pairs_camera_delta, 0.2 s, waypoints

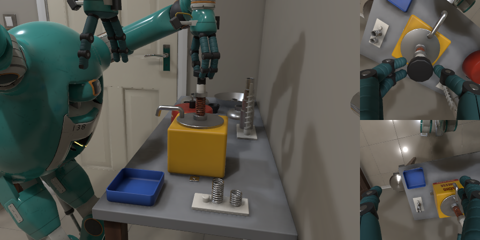R -170 -138 636, -2 95 30, 31 -28 91, 126, tips 0 -75 146, 12 74 147, -12 74 147. L 55 -125 725, 0 95 31, -32 -29 90, 45, tips 0 32 145, 12 -30 146, -12 -30 146. Camera 368, 1 -95 -31

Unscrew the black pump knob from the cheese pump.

R: position x=+0 y=+0 z=+0 | L: position x=+0 y=+0 z=+0 rotation rx=+0.0 ry=-1.0 rz=-0.3 grip=-11 thumb thumb_x=+0 thumb_y=-8 thumb_z=+0 index index_x=+0 index_y=+8 index_z=+0 middle middle_x=+0 middle_y=+8 middle_z=+0
